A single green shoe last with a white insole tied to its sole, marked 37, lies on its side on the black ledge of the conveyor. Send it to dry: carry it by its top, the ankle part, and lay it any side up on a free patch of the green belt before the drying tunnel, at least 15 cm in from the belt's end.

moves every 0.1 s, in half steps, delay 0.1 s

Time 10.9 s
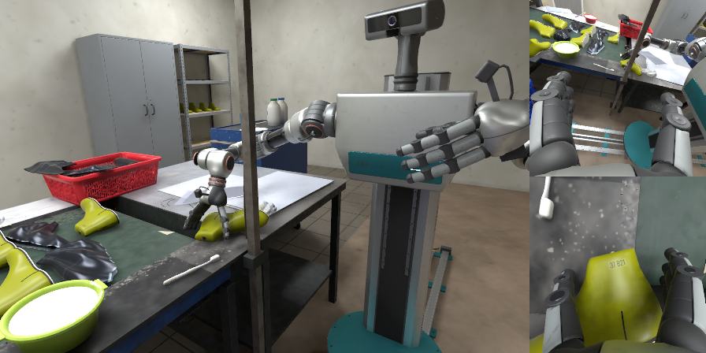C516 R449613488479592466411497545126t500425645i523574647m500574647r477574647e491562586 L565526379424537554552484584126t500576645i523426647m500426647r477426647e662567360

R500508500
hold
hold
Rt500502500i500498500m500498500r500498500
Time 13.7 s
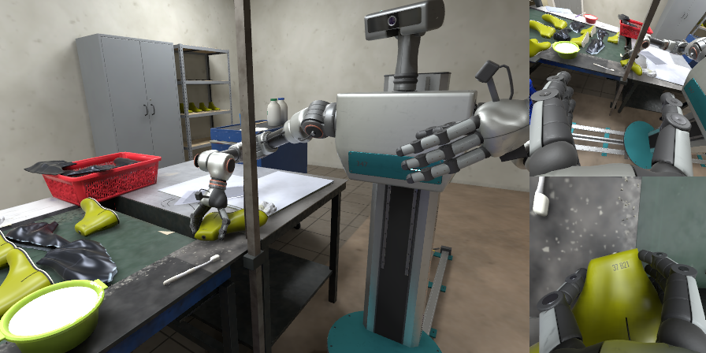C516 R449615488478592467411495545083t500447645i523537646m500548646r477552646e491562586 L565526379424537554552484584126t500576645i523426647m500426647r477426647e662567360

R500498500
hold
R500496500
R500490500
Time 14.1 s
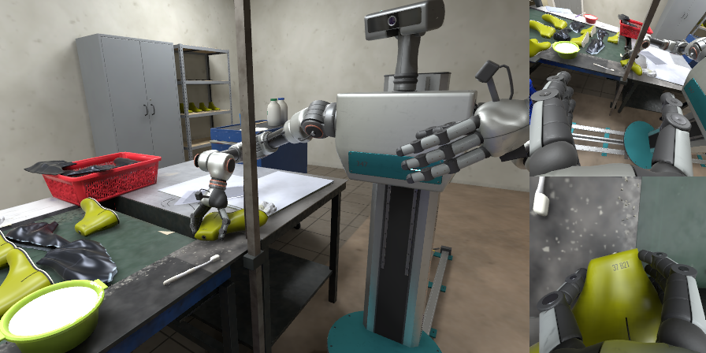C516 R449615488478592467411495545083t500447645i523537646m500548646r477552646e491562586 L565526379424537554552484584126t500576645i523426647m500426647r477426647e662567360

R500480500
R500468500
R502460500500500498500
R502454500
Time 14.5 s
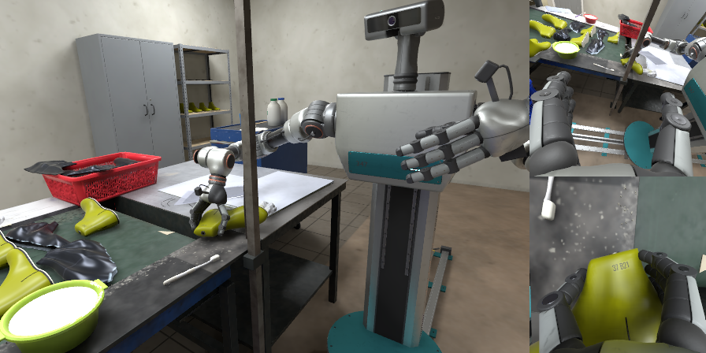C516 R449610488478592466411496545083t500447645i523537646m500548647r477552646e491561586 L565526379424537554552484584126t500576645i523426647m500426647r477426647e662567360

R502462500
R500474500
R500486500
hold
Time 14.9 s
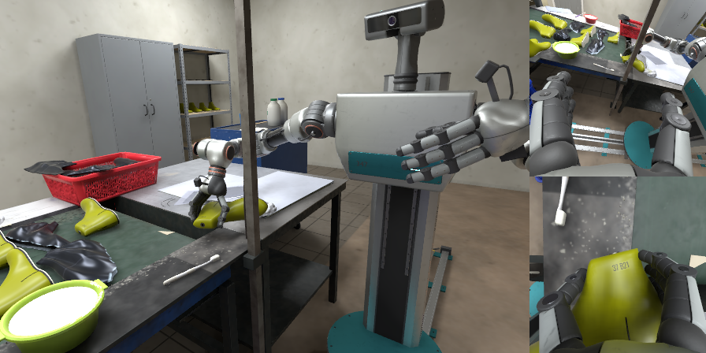C516 R449603488478591466411496545083t500447645i523537646m500548647r477552646e490560586 L565526379424537554552484584126t500576645i523426647m500426647r477426647e662567360

R502496500
hold
R500496500502500496500
hold
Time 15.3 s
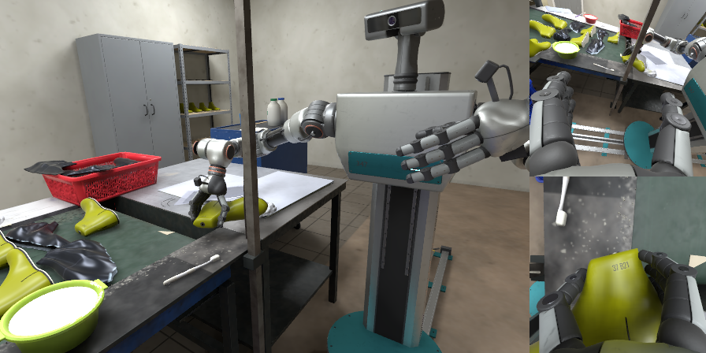C516 R449603488479592466411496545083t500447645i523537646m500548647r477552646e490560586 L565526379424537554552484584126t500576645i523426647m500426647r477426647e662567360

hold
hold
R502496502e504518494
Re511536491
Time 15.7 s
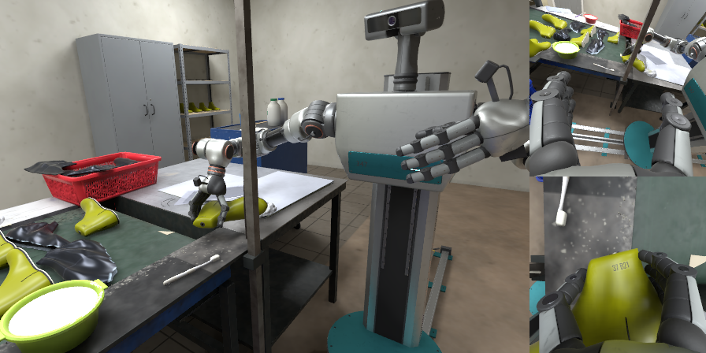C516 R449603488479592466411496545083t500447645i523537646m500548647r477552646e489560586 L565526379424537554552484584126t500576645i523426647m500426647r477426647e662567360

R500498500e509536491
R492498499502502496500e497518490
R482496501502504498500e490500493
R466496500502506498500e482490493
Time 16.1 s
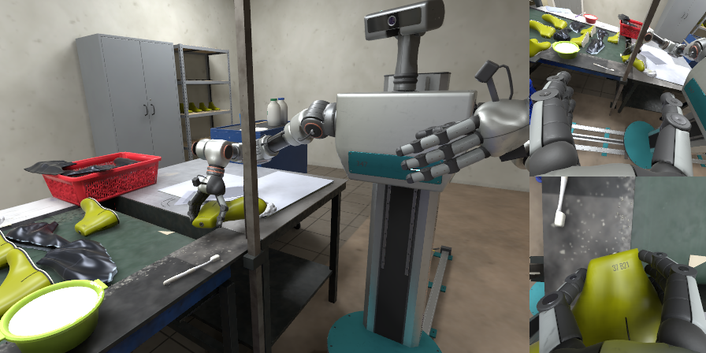C516 R448603488479592466411497546083t500447645i523537646m500548647r477552646e491567583 L565526379424537554552484584126t500576645i523426647m500426647r477426647e662567360

R448496500502508498500e473486486
R428496499502510498500e465478483
R416498500502512498500e461472481
R408496499502514498500
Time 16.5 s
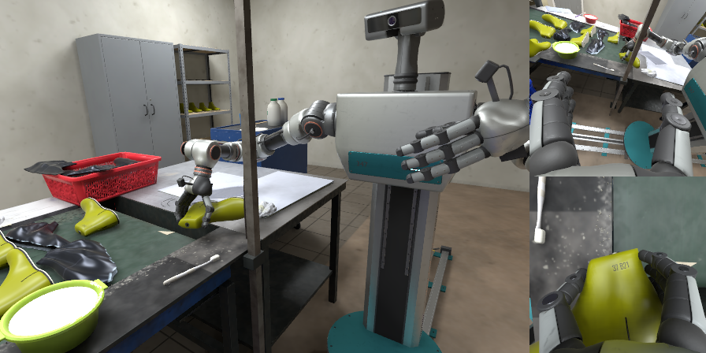C516 R435603488477592468414497552083t500447645i523537646m500548647r477552646e486564580 L565526379424537554552484584126t500576645i523426647m500426647r477426647e662567360

R406496499502516498500
R404494499502516500500
R406496499500514500500
R406496499500514500500
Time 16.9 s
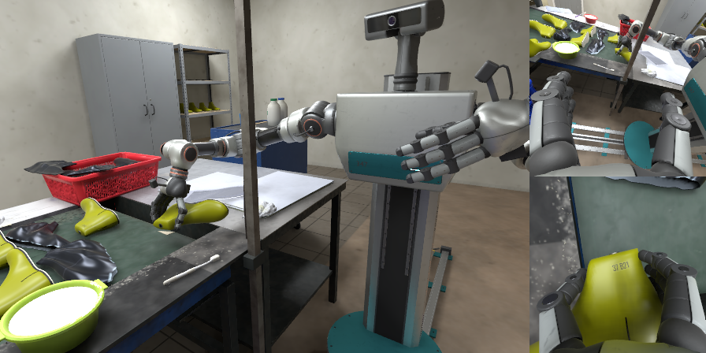C516 R414604488474592471421497561083t500447645i523537646m500548647r477552646e477556574 L565526379424537554552484584126t500576645i523426647m500426647r477426647e662567360

R404494499502516500500e461470457
R402492501502516500500
R404494501500514500500
R408500501500514500500
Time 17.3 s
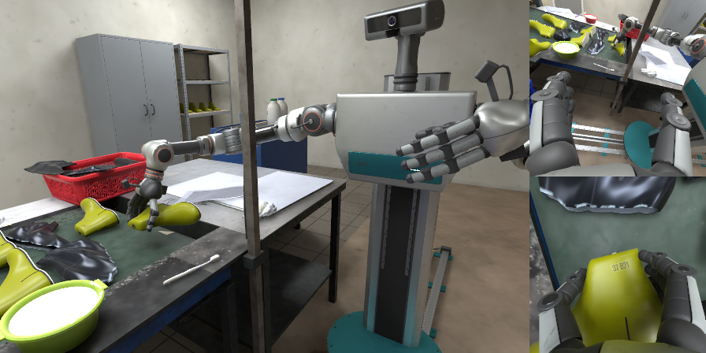C516 R395604488471592474427496568083t500447645i523537646m500548647r477552646e468551564 L565526379424537554552484584126t500576645i523426647m500426647r477426647e662567360

R412508498500514498500
R426516495502512498500
R446526494502510500500
R466538498
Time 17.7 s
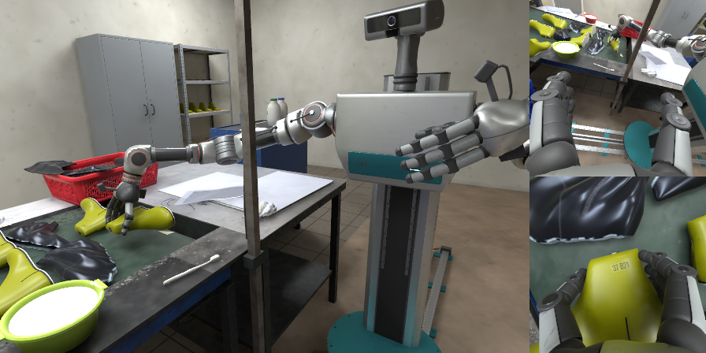C516 R374607488469592477435497576083t500447645i523537646m500548647r477552646e462557548 L565526379424537554552484584126t500576645i523426647m500426647r477426647e662567360

R482544499
R492540499502502500500
R500530500
R502520498
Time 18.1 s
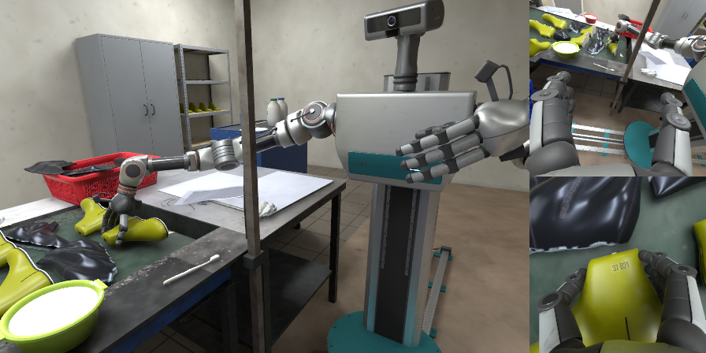C516 R369616488468592478436496577083t500447645i523537646m500548647r477552646e461560541 L565526379424537554552484584126t500576645i523426647m500426647r477426647e662567360

R504512500
R504504500
R502500500
hold
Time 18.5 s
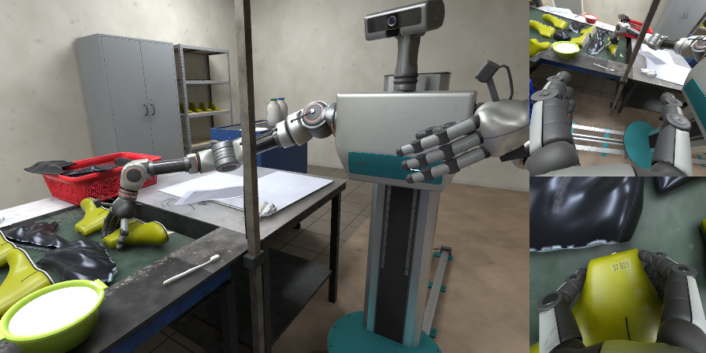C516 R370619487467592479437495577083t500447645i523537646m500548647r477552646e462562540 L565526379424537554552484584126t500576645i523426647m500426647r477426647e662567360

R502498500498500498500
hold
hold
R500502500498500500500t500521500i500493499m500483499r500480500
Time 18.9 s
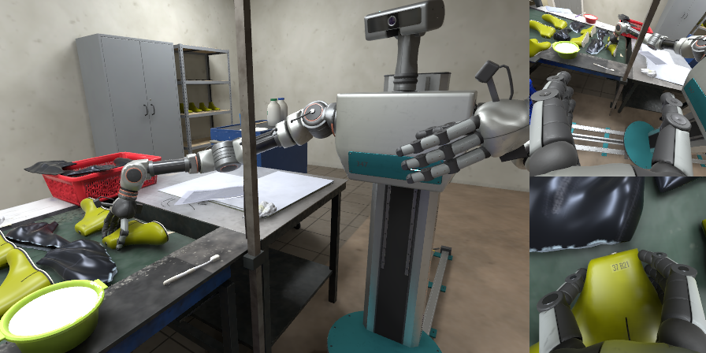C516 R370619487467592478437496577083t500447645i523537646m500548647r477552646e462562540 L565526379424537554552484584126t500576645i523426647m500426647r477426647e662567360

Rt500507501i500497500m500494500r500493501
Rt500499500i500501500m500501500r500501500
Ri500501500m500501500r500501500
Rt500500501i500502500m500502500r500502500
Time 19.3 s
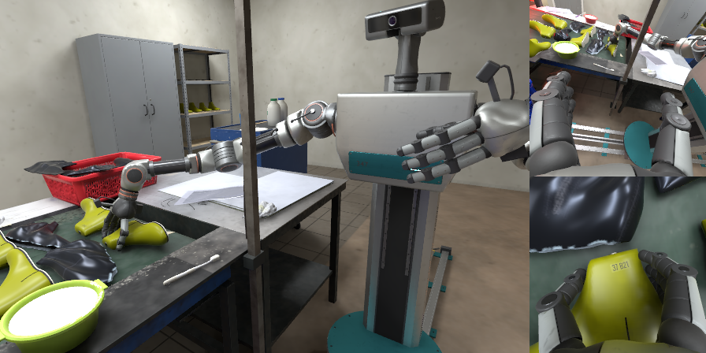C516 R370619487467592478437496578088t500443644i523538646m500550646r477553646e462562540 L565526379424537554552484584126t500576645i523426647m500426647r477426647e662567360

Rt500500501i500503500m500502500r500502500
Rt500497500i500508500m500505500r500506500
Rt500495500i500515500m500506500r500508500
Ri500516500r500508501
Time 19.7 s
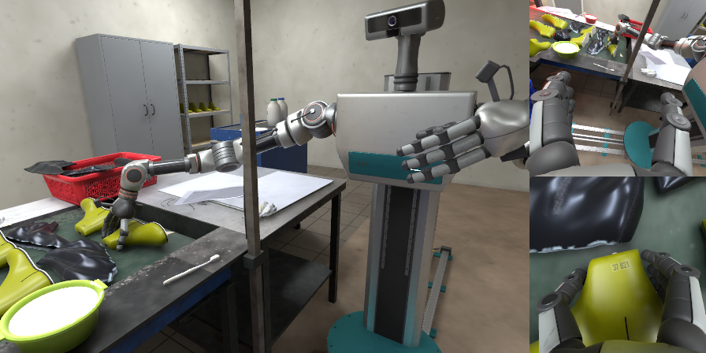C516 R370619487467592478437496578094t500441645i523544647m500553647r477556646e462562540 L565526379424537554552484584126t500576645i523426647m500426647r477426647e662567360

Rt500496500i500511500
Rt500500501
Rt500503500r500501500
R500498500t500501500i500503500m500503500r500502500
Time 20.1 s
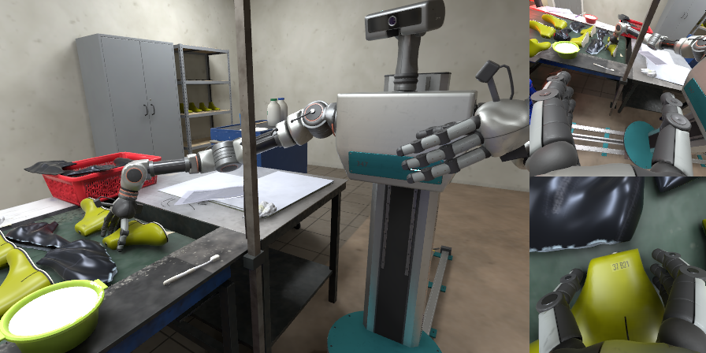C516 R370619487467592478437496577101t500438645i523557647m500556647r477563647e462562540 L565526379424537554552484584126t500576645i523426647m500426647r477426647e662567360

R500490500
R500480500t500497500i500504500m500504500r500502500
R502468500t500497500i500504500m500504500r500500499
R504458502498500502500t500497500m500504500r500499500e501492514
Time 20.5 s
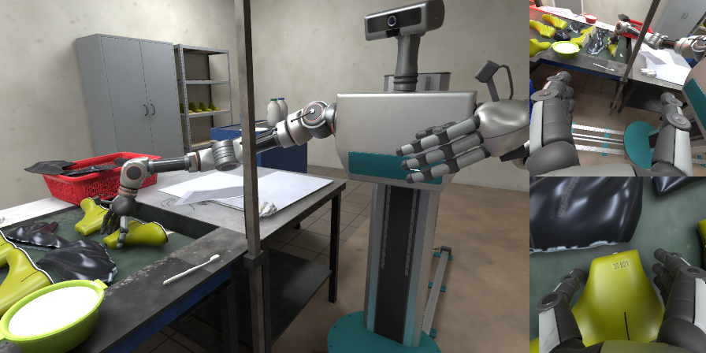C516 R370616487468592478437497577104t500438645i523560647m500560647r477565647e462561541 L565526379424537554552484584126t500576645i523426647m500426647r477426647e662567360

R510442503496500506500t500496500i500504500m500504500r500501500
R518430505491500509500t500498500i500502500r500501500
R525430508487498511500t500495500i500505500m500505500r500503500
R529436508485498513500e518450582
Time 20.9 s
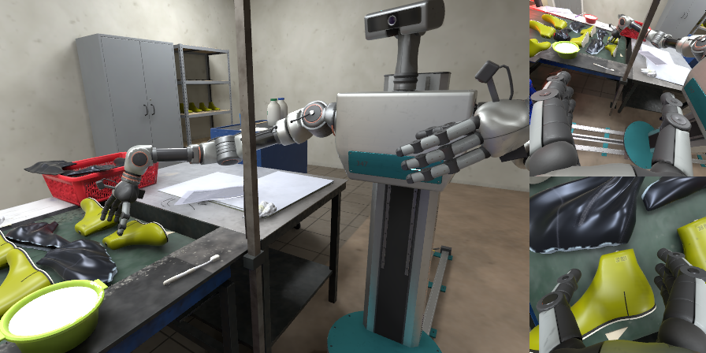C516 R373603488462589473437497578112t500434645i523564647m500564647r477565647e463558548 L565526379424537554552484584126t500576645i523426647m500426647r477426647e662567360

R532444506485500515500t500499500i500501500m500501500r500501500e520434584
R532452502485498515500t500496500i500503500m500503500r500503500e523450570
R532458500485498513500r500503500e530496552
R530462504485498513500t500497500
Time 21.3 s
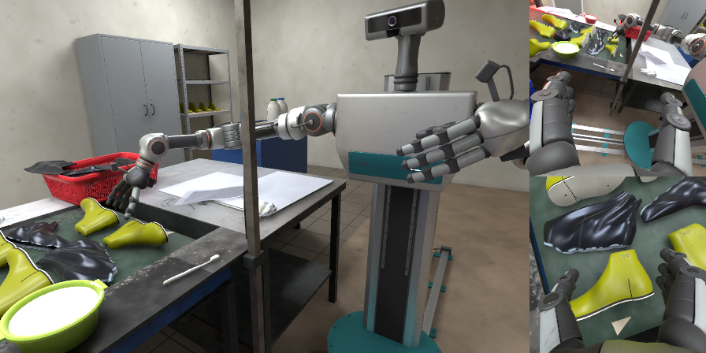C516 R380591489453581464437498577121t500430645i523569647m500569647r477569646e467546565 L565526379424537554552484584126t500576645i523426647m500426647r477426647e662567360

R527464508485498513500i500501500m500501500r500501500
R531456508483500515500t500497500i500503500m500503500r500503500
R535452509483500517500t500498500i500502500m500502500r500502500
R528462506487500515500t500497500i500503500m500503500r500503500
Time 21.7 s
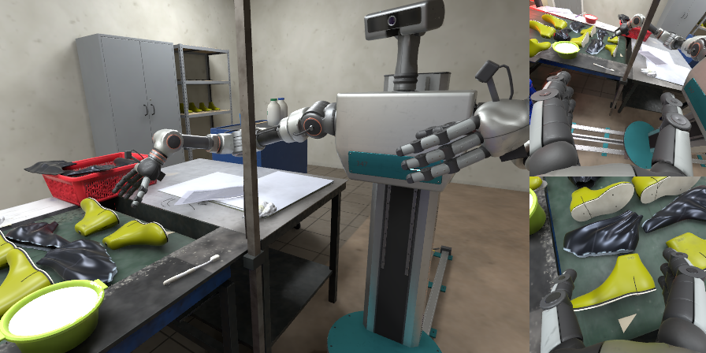C516 R387582490445570455436500577126t500427645i523572647m500572646r477572646e475555573 L565526379424537554552484584126t500576645i523426647m500426647r477426647e662567360

R516476503491500509500m500501500
R506490500
hold
R500500500
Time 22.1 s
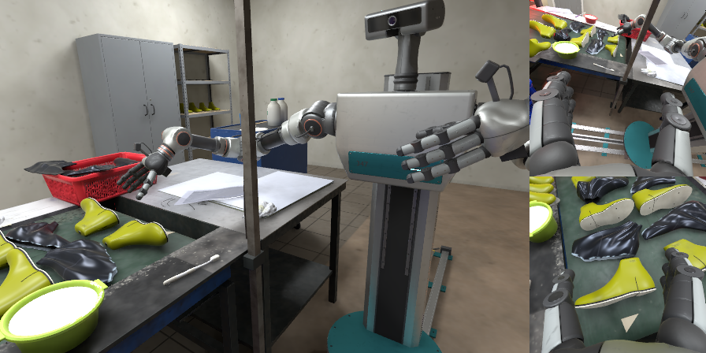C516 R390577491441564451436500577126t500424645i523574647m500574646r477574646e481562576 L565526379424537554552484584126t500576645i523426647m500426647r477426647e662567360

hold
hold
hold
hold
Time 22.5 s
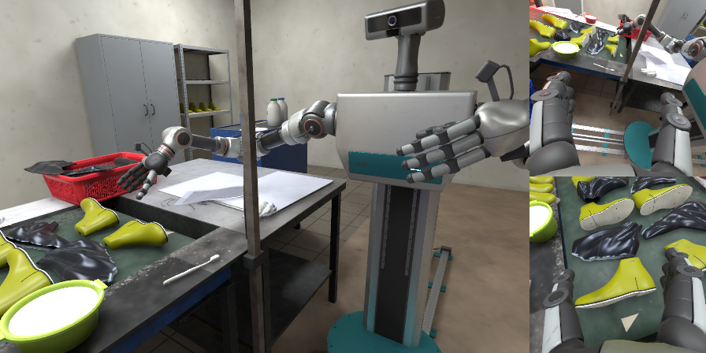C516 R390577491441564451436501577126t500424645i523574647m500574646r477574646e481562576 L565526379424537554552484584126t500576645i523426647m500426647r477426647e662567360

hold
hold
hold
hold
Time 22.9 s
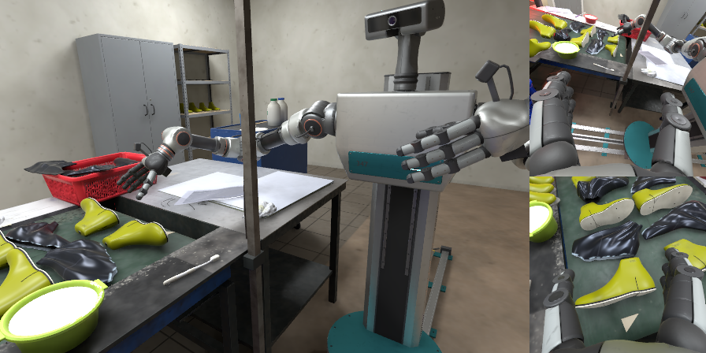C516 R390577491441564451436501577126t500424645i523574647m500574646r477574646e481562576 L565526379424537554552484584126t500576645i523426647m500426647r477426647e662567360

hold
hold
hold
hold
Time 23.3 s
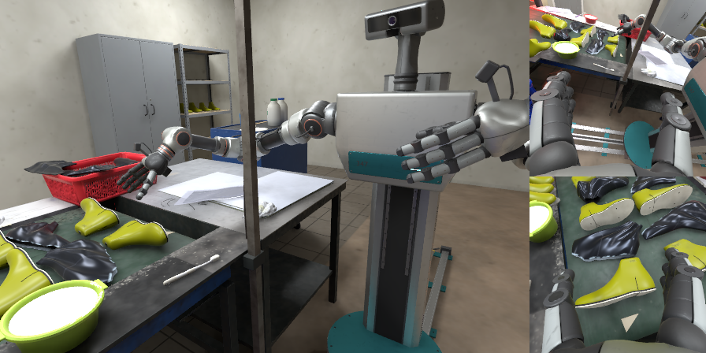C516 R390577491441564451436501577126t500424645i523574647m500574646r477574646e481562576 L565526379424537554552484584126t500576645i523426647m500426647r477426647e662567360

hold
hold
hold
hold
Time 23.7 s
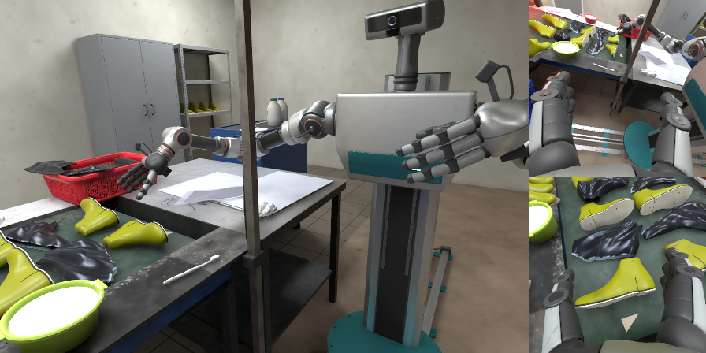C516 R390577491441564451436501577126t500424645i523574647m500574646r477574646e481562576 L565526379424537554552484584126t500576645i523426647m500426647r477426647e662567360

done
